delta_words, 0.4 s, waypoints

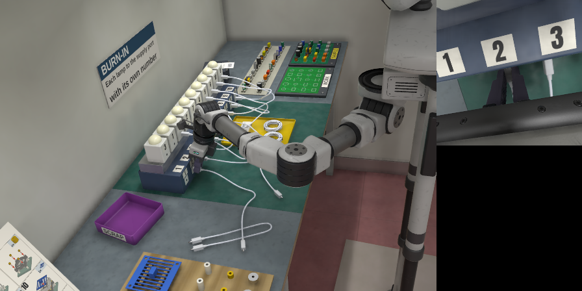R -183 886 1205, -29 95 9, 32 0 95, 11. Base. Camera 926, -7 56 83, 99 13 0

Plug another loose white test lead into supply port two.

R up 2 near 1 tipaway 0 open 15 B500500500
